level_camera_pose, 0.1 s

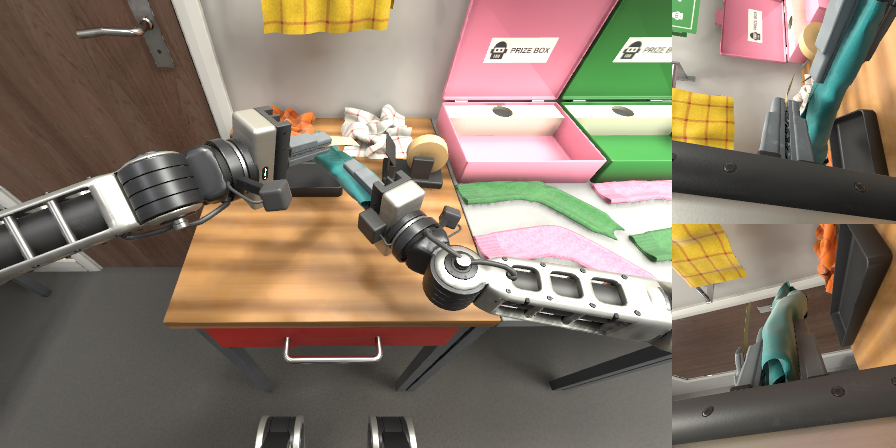R 25 314 340, -54 0 84, 0 100 0, 22. L -22 260 347, 72 23 66, -20 97 -13, 2. Base. Head 0 52. Camera 1249, 0 79 62, 100 0 0
R506578335446500584500600500022 L495565337572523566480597487002 B500500500 E500500

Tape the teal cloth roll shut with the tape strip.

R506578335446500584500600500012 L495565337572523566480597488000
